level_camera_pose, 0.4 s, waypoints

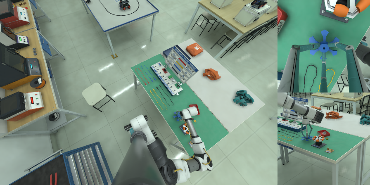R 478 1139 145, 0 100 0, -96 0 -27, 29, tips 0 -21 198, 19 11 199, -17 10 199. Base. Camera 1183, 0 93 36, 100 0 0
R619785286500600500404500473029t500500500i500500500m500500500 B500500500

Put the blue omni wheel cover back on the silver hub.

R621766283500600500407500463013t500518494i474484489m525488490
